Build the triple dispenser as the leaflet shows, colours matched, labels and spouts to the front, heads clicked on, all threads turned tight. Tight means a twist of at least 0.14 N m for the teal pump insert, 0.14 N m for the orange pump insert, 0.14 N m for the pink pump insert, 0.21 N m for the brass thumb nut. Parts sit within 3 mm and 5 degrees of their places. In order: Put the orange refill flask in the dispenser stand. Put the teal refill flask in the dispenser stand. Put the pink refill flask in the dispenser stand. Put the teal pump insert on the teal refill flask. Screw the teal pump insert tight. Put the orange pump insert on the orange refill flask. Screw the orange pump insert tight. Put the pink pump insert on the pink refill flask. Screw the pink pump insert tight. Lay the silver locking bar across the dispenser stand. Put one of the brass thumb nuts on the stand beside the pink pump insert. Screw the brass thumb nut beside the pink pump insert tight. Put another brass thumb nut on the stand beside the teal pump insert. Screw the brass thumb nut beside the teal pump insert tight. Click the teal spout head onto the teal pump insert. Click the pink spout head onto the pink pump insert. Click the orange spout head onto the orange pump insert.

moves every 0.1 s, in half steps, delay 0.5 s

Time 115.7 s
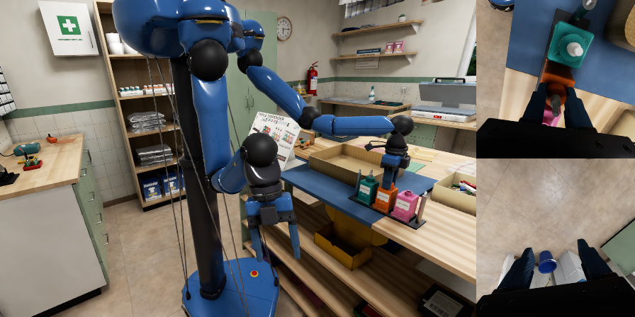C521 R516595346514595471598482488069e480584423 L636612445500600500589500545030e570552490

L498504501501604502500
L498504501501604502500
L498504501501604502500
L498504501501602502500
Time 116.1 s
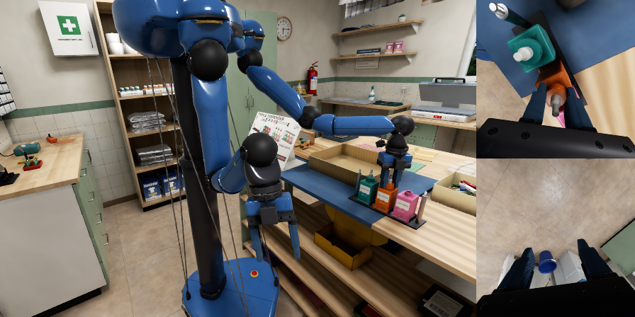C521 R516595346514595471598482488069e480584423 L636612445500600501595500469030e570552490

L498504501500604500500
L498504501500604500500
L498504501501596502510
L498504501501560502500
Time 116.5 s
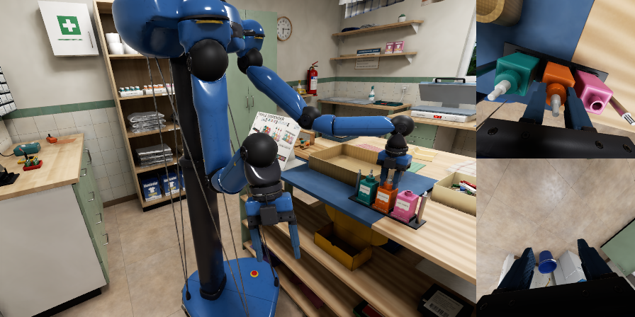C521 R516595346514595471598482488069e480584423 L636612445500600500545500411030e570552490

hold
L500502500500504500500
L500498500500494500500
L500498500500456500500
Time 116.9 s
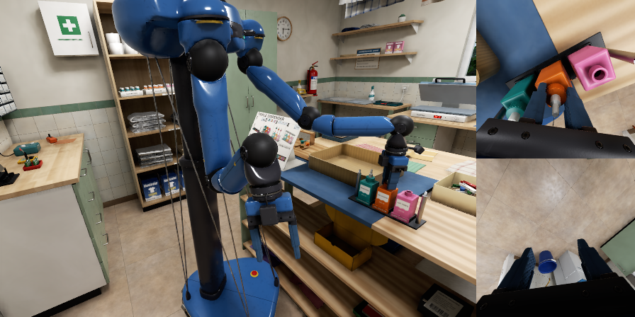C521 R516595346514595471598482488069e480584423 L636612445500600500471500404030e570552490

L500498500500418500500
L500498500500402500500
L500496500502398499500
L501498502502396499500
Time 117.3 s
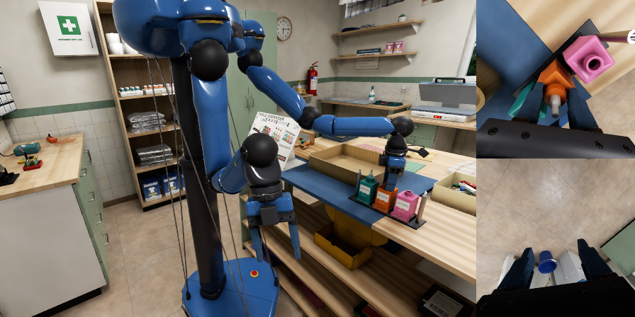C521 R516595346514595471598482488069e480584423 L636613445499600500464500407040e570552490

L500498500499396498500
L500500500499398498500
L498500501500398500500
L498500501500398500500
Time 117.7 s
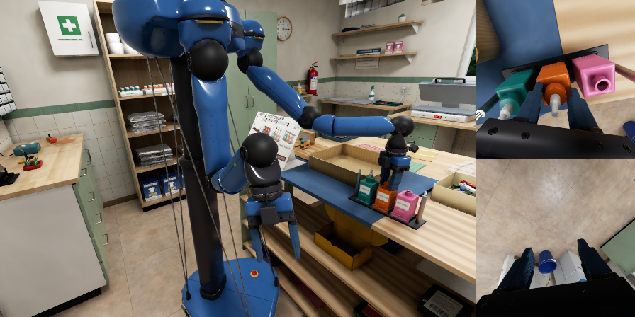C521 R516595346514595471598482488069e480584423 L636612445499600500532501405040e571551490

L500500500500398500500
L500500500500398500500
L500498500500398500500
L500500500500398500500
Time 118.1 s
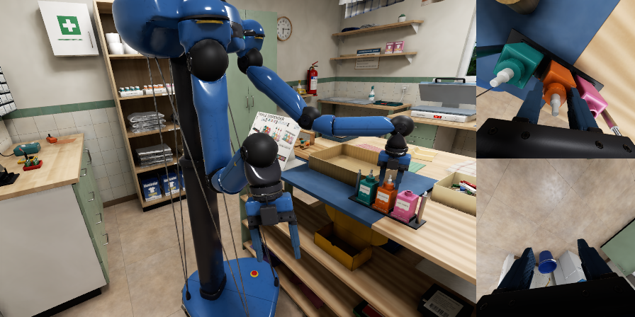C521 R516595346514595471598482488069e480584423 L636612445500600500590500456040e570552490

L500500500500398500500
L498500501500398500500
L500498500500398500500
L500498500500396500500
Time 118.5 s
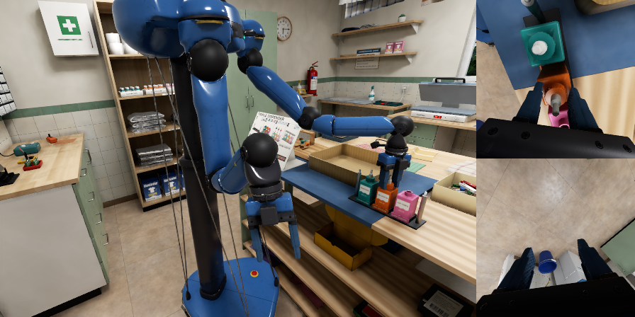C521 R516595346514595471598482488069e480584423 L636612445500600500595500533040e570552490

L500498500500396500500
L500500500500398500500
L500500500500398500500
L501500502500398500500
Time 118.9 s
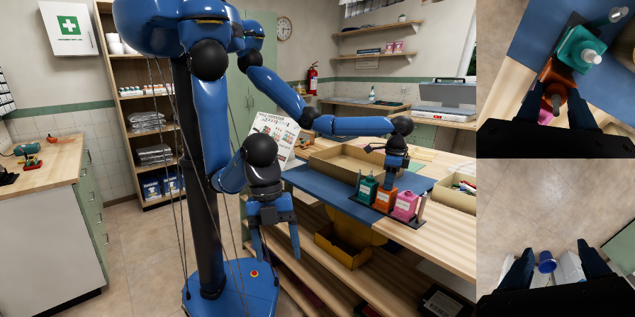C521 R516595346514595471598482488069e480584423 L636612445500600500544500590040e570552490

L501498502500398500500
L498498501500398500500
L500500500499404498500
L500500500500442500500
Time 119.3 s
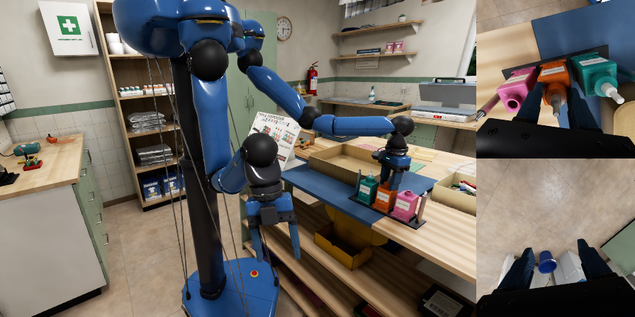C521 R516595346514595471598482488069e480584423 L636612445500600500467500594040e571552490

L498500501500480500500
hold
L500500500500500500486
hold
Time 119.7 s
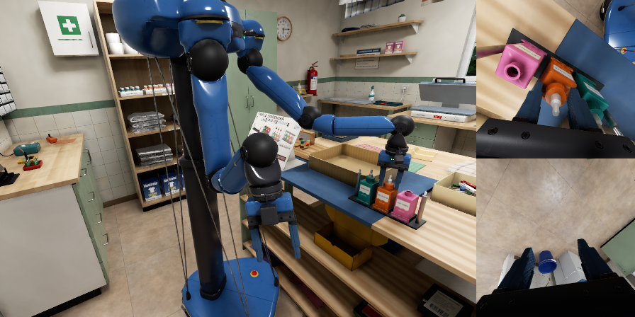C521 R516595346514595471598482488069e480584423 L636612445500600500411500545040e570552490

hold
hold
hold
hold
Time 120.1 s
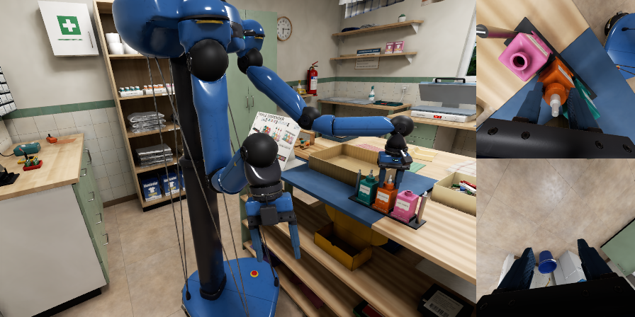C521 R516595346514595471598482488069e480584423 L636612445500600500407500537040e570552490

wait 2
L500500500500542500500
L500502500500586500500
L500502500500600500500
L500502500500600500500
L500502500500598500500
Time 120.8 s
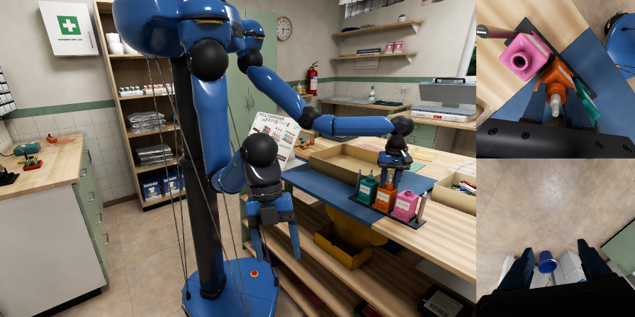C521 R516595346514595471598482488069e480584423 L636612445500600500407500537030e570552490

L500502500500600500500
L500502500500600500500
L500502500500600500500
L500502500500600500500
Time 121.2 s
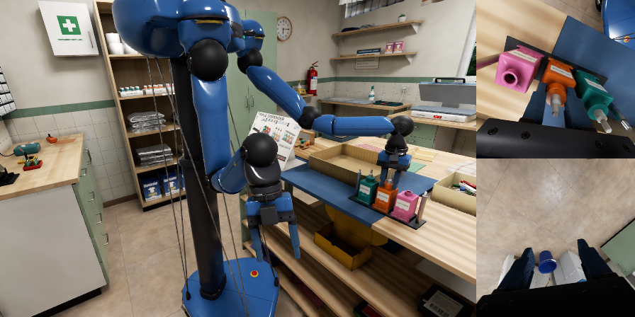C521 R516595346514595471598482488069e480584423 L636612445500600500445500584030e570552490

L500502500500600500500
L500502500500600500500
L500502500500600500500
L500502500500602500500
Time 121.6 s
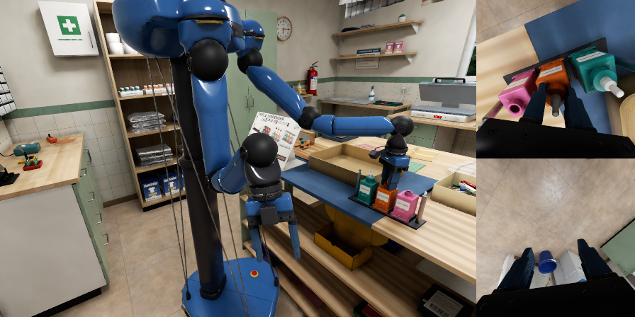C521 R516595346514595471598482488069e480584423 L636612445500600500518500598030e570552490

L500502500500594500500
L500502500500560500504
L500502500500522500500
hold
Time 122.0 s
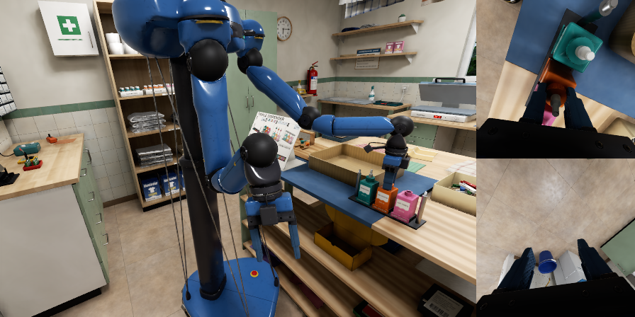C521 R516595346514595471598482488069e480584423 L636613445500600500581500559030e570552490

hold
hold
hold
L500502500500530500500
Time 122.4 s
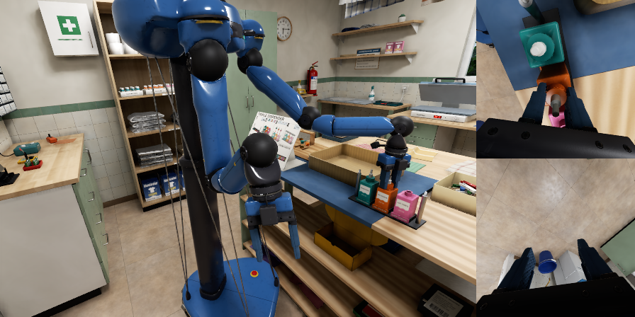C521 R516595346514595471598482488069e480584423 L636613445500600500600500509031e570552490

L500502500500554500500
L500502500500540500500
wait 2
L500500500500526500500
L500500500500544500500
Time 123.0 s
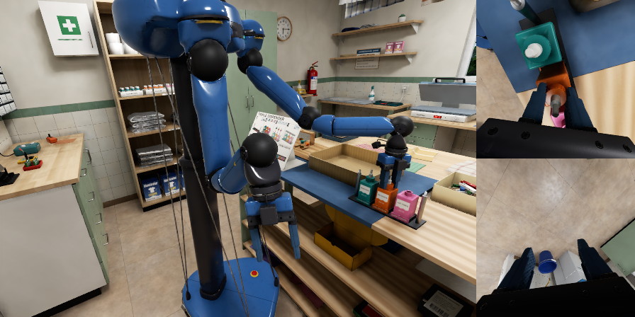C521 R516595346514595471598482488069e480584423 L636613445500600500600500494031e570552490

L500500500500532500500
hold
hold
L500500500500532500500
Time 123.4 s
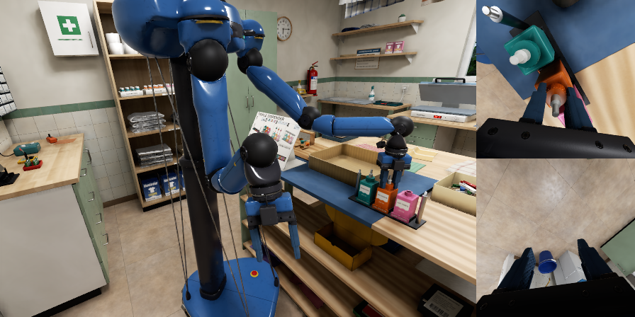C521 R516595346514595471598482488069e480584423 L636613445500600500598500481031e570552490

L500500500500556500500
L500500500500540500500
L500500500500516500500
hold
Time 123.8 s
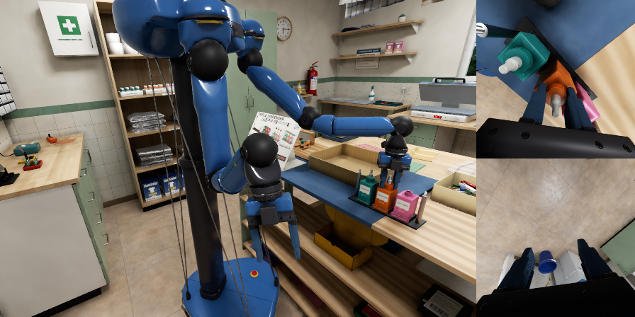C521 R516595346514595471598482488069e480584423 L636613445500600500593500464030e570552490

hold
L500500500500502500512
hold
hold
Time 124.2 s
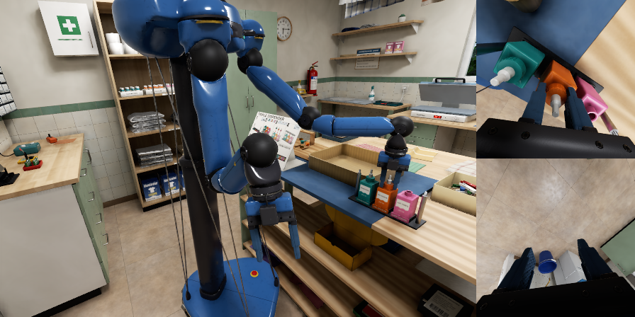C521 R516595346514595471598482488069e480584423 L636613445500600500581500441031e570552490

hold
hold
hold
L501488502
L501466502499500498500
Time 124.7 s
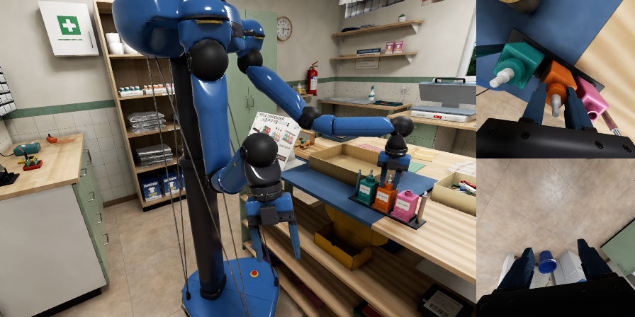C521 R516595346514595471598482488069e480584423 L636613445500600500580500440043e570552490

L505444511495496491503
L511426526491492482500
L515418540486488477505
L517418549482486472500
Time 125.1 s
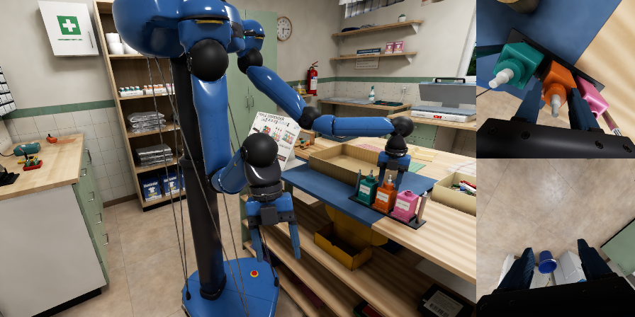C521 R516595346514595471598482488069e480584423 L636612445500600500580500440043e570552490

L515426562484484471505
L510436578487482474500
L504448592490480478500
L496462602493478483500
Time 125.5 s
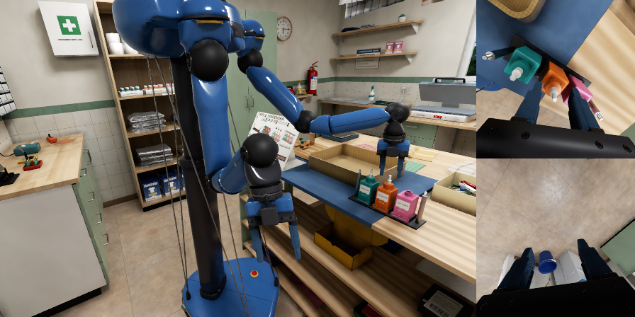C521 R516595346514595471598482488069e480584423 L639597450512599494582486445045e566559495

L491476608498478486500
L488486611501478489500
L485492614502478493500
L483498614502478493500
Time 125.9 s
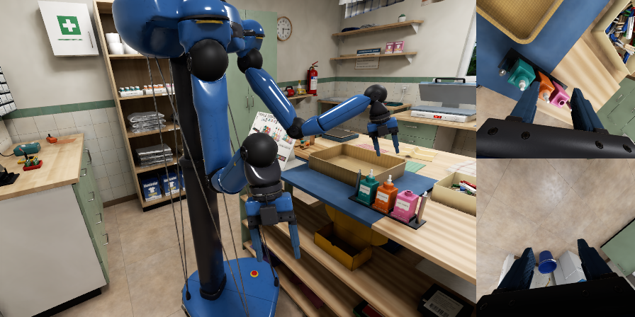C521 R516595346514595471598482488069e480584423 L641582466533593486584464459050e560568506

L482500612502478493500
L480500613502478493500
L481498615504478493500
L481498615504478493500
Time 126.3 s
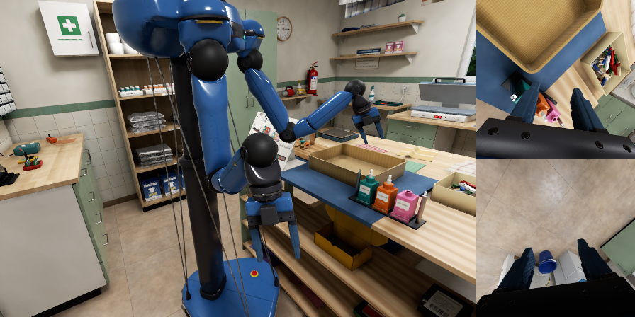C521 R516595346514595471598482488069e480584423 L638578490543590492586456473050e553574516

L482498612502478493500
L482500610502478493500
L480500611502480493500
L478498611500480494500
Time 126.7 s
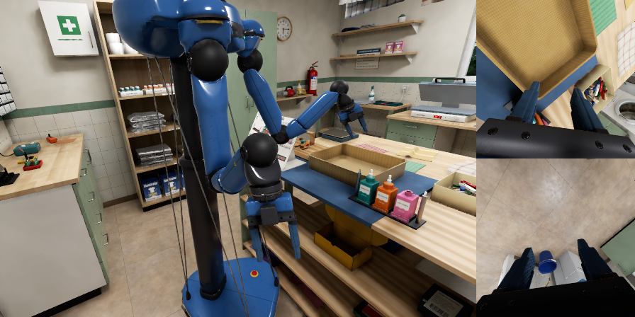C521 R516595346514595471598482488069e480584423 L634578515549587500587452487050e545578524

L475498610500478494500
L473500609499480496500
L471500609499480498500
L469500608498480501500
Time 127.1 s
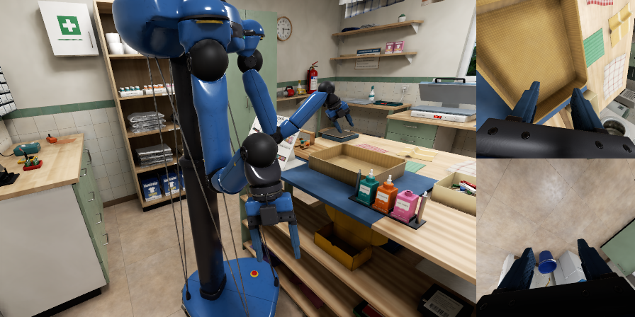C521 R516595346514595471598482488069e480584423 L630578540553585509585447500050e539580531

L466500606499480502500
L462500607497478503500
L462500605497478505500
L460500606498480507500
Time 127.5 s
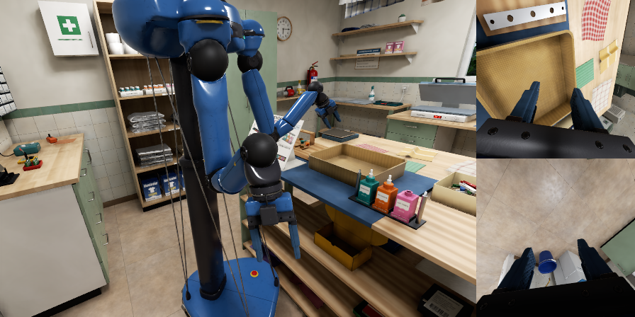C521 R516595346514595471598482488069e480584423 L624577565553583517582444513050e535581537

L457500604496480507500
L457498604498478507500
L457498604498478509500
L457500603498478509500
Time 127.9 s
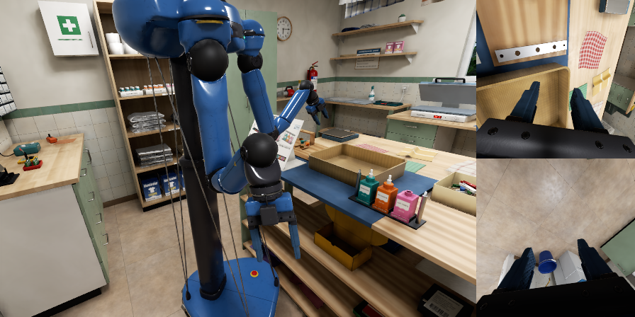C521 R516595346514595471598482488069e480584423 L616578588548585522580447528050e536580544

L457500604498478507500
L457500604500478506500
L457502603500478506500
L454508601496478507500
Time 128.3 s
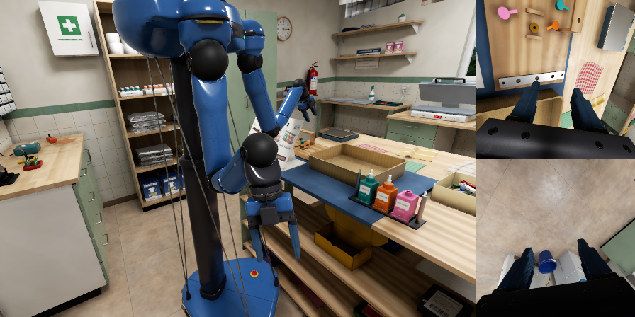C521 R516595346514595471598482488069e480584423 L607578611540588527578452542050e539577554

L452514598492478510500
L450524594489478511500
L448534586483478513500
L448544578477478514500
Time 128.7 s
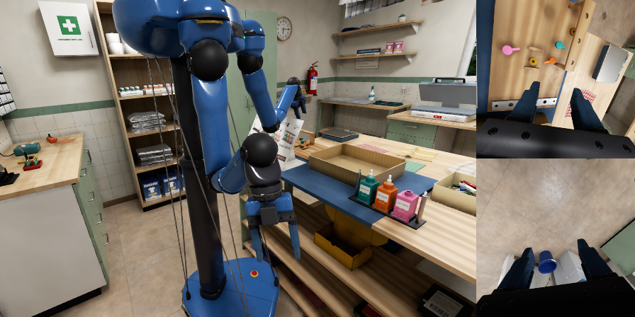C521 R516595346514595471598482488069e480584423 L597578635530590531572457555050e540572565

L451550565473480515500
L454554552472482518500
L462550537475486515500
L473540522480490511500
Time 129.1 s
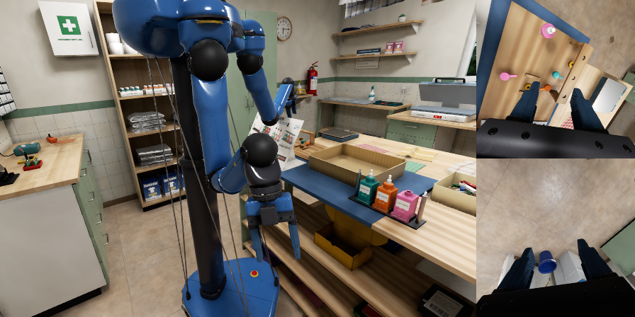C521 R516595346514595471598482488069e480584423 L586584655518595525565469570050e541564579

L482524511488494507500
L493508504495496503500
L500500500
hold
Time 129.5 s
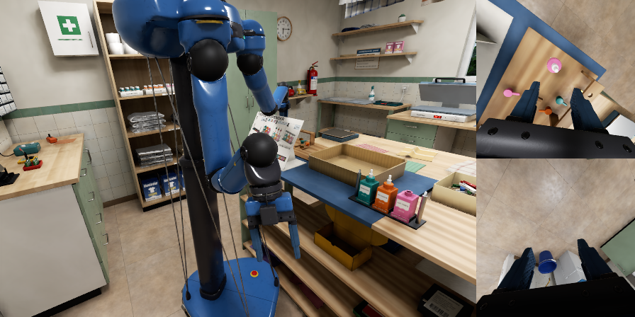C521 R516595346514595471598482488069e480584423 L576595668504600506557493582050e541552592

hold
hold
L501516502
L501534504
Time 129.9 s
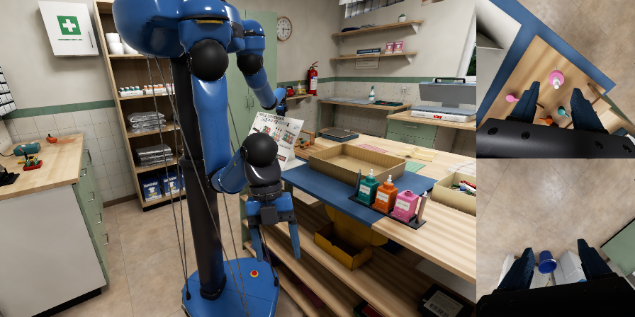C521 R516595346514595471598482488069e480584423 L573598669500600500554500584050e542548596

L499544502
L499546502
L500544500
L500536500
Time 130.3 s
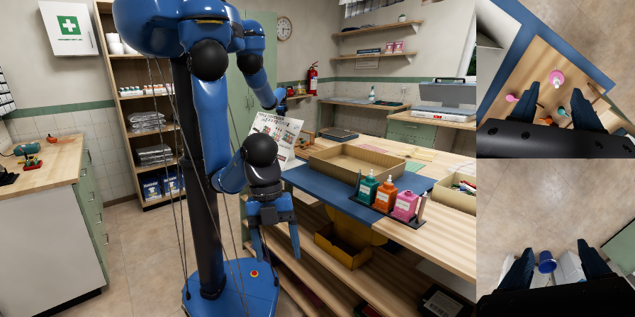C521 R516595346514595471598482488069e480584423 L574600669500600501554499584050e542548596

L500528500
L500522500
hold
L500502500
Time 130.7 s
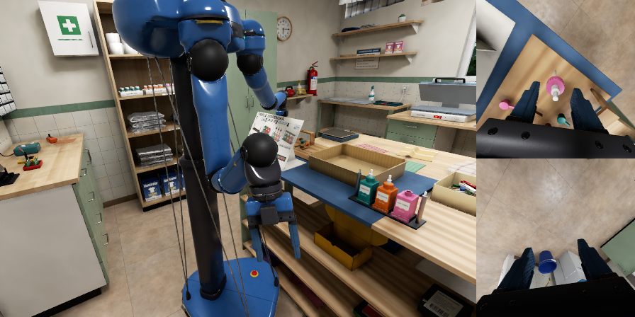C521 R516595346514595471598482488069e480584423 L574610670500600500554500584050e542548596

L500500500500500500460
L500500500500500500460
L500498500500500500460
hold
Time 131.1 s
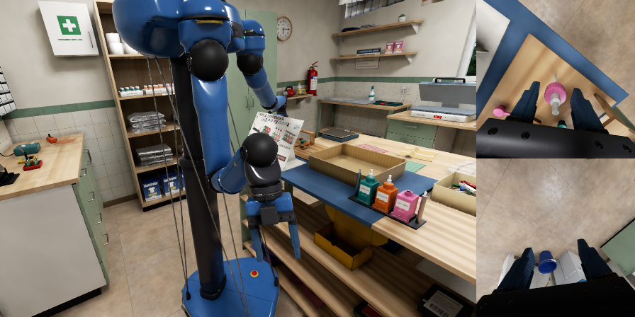C521 R516595346514595471598482488069e480584423 L574615670500600500554500584050e542547597

L500500500500500500463
hold
hold
hold
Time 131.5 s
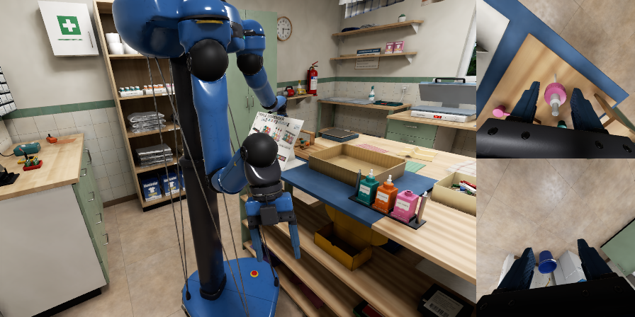C521 R516595346514595471598482488069e480584423 L574615670500600500554500584036e542547597

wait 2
L501478496
L503458489503496497500
L512454474508490492500
L519454456513484486500
L522454444514480484500
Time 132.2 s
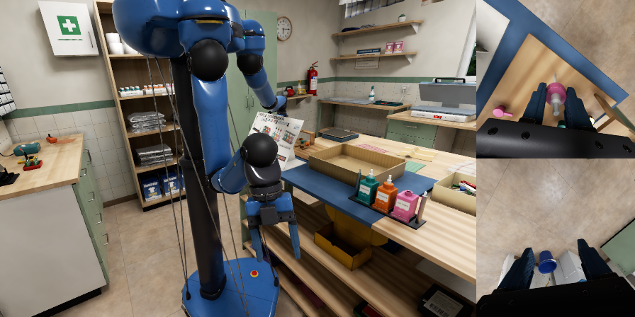C521 R516595346514595471598482488069e480584423 L574615670500600500554500584031e542547597

L525458438516476481500
L527460437517476479500
L526460435515476477500
L526458435514476476500
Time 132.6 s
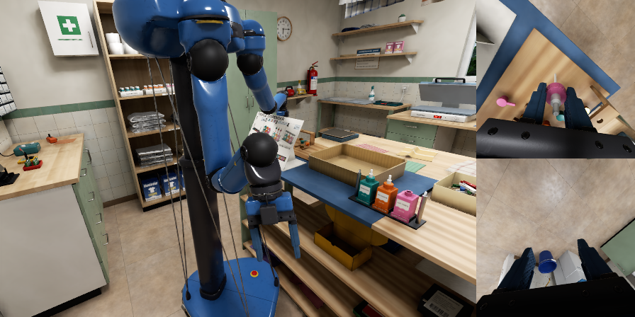C521 R516595346514595471598482488069e480584423 L576605665506600507547491588031e540557588

L528458435514478474500
L528458435512478474500
L528458433509476473500
L528460428507476471500
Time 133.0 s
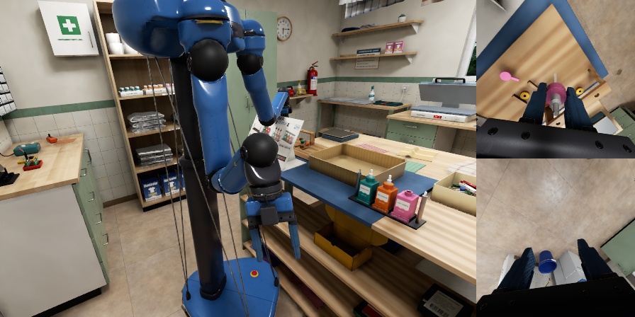C521 R516595346514595471598482488069e480584423 L582595651518596522528474592031e536570573

L529462424503478472500
L531466421499478473500
L532470417495478472500
L531474415491478473500
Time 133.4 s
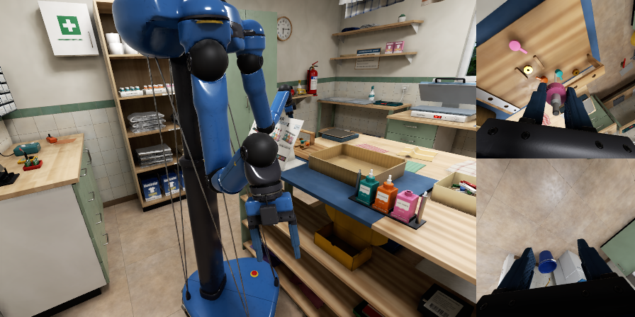C521 R516595346514595471598482488069e480584423 L588586636532588535505461592031e532577559

L531478413487478474500
L531484413481478476500
L529488414477480477500
L529494414476482480500
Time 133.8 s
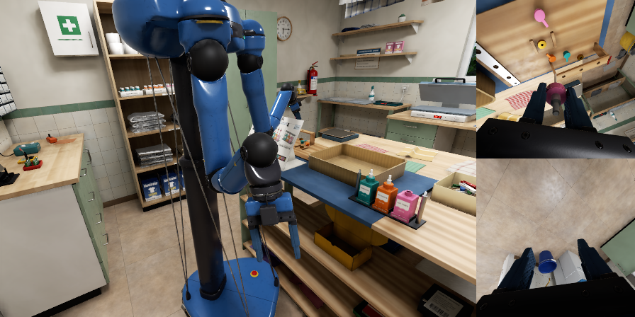C521 R516595346514595471598482488069e480584423 L594578618543580542480463591031e528581547

L529498416473482482500
L527500416471484485500
L528500418470484487500
L526502419470484487500
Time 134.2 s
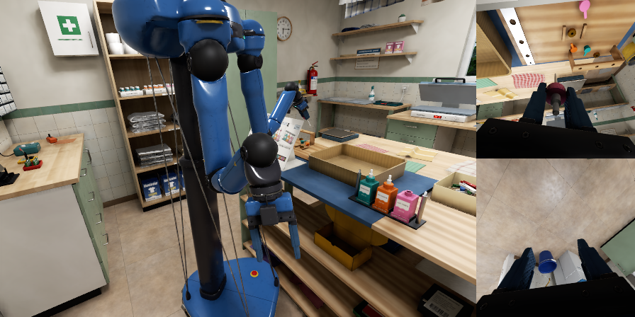C521 R516595346514595471598482488069e480584423 L601574599550577540459480589031e525583539

L528502418468484488500
L525500417468484488500
L527500416468482490500
L528500418468482490500
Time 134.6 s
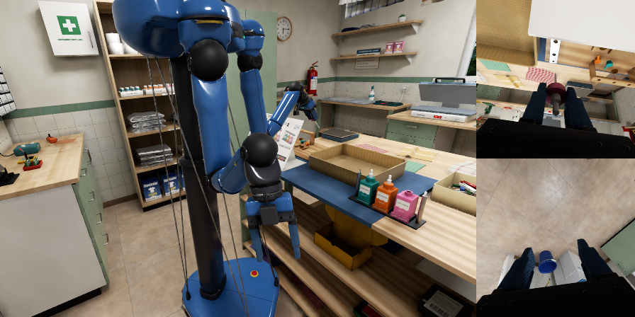C521 R516595346514595471598482488069e480584423 L607574580554578531446504584031e524583535

L526500419468484490500
L526500419469484492500
L526500419469484492500
L528498418469484492500
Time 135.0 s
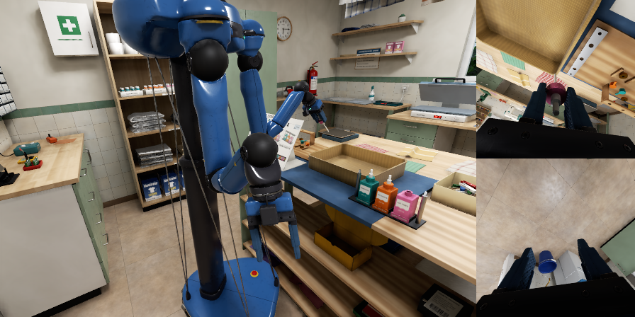C521 R516595346514595471598482488069e480584423 L613574562558579520437528572031e524583533

L527500416467482494500
L527500416468482496500
L527500414468482496500
L527502414467482501500
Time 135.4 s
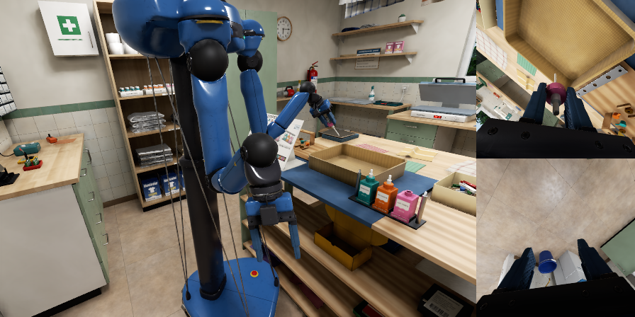C521 R516595346514595471598482488069e480584423 L619574544561578509431547555031e525583531

L526502412468480504500
L526502412471480508500
L526504410474478513500
L524506413477478516500
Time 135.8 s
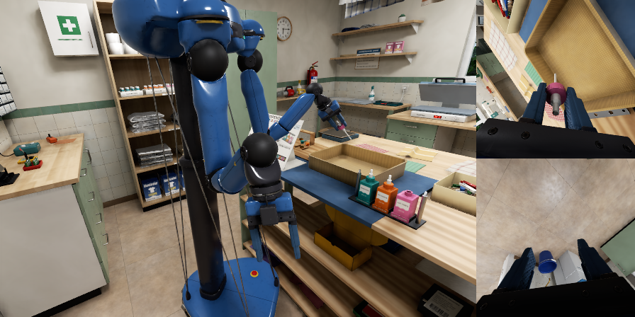C521 R516595346514595471598482488069e480584423 L625574525563577500427560531031e529583528

L523506415480478518500
L522506418483476521500
L520506420486476524500
L519508425488476526500
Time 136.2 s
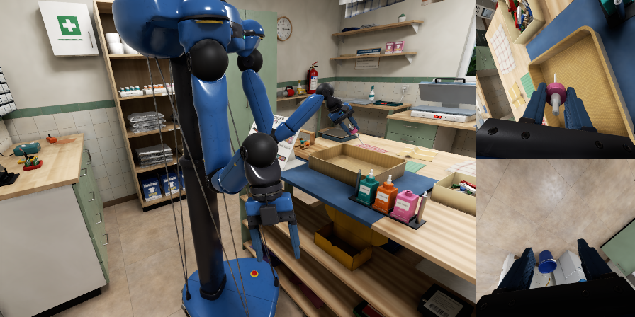C521 R516595346514595471598482488069e480584423 L631575505559580492420560505031e537581524

L516508429492476525500
L515506432495478526500
L515506432495478528500
L515506432497476528500
